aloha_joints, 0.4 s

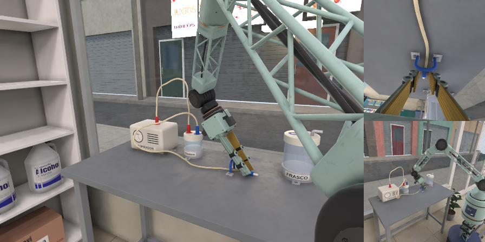R joints 53 51 95 -30 63 151, 336 -651 30, -58 4 -81, -6 -100 0, 32. Torso joints 160. Base. Camera 136 188 435, 49 -84 -24, -87 -50 -3
[0.924, 0.887, 1.657, -0.517, 1.098, 2.639, 0.18, 0.160, 0.000, 0.000, 0.000]

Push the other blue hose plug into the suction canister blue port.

[0.925, 0.887, 1.661, -0.519, 1.090, 2.640, 0.18, 0.160, 0.000, 0.000, 0.000]
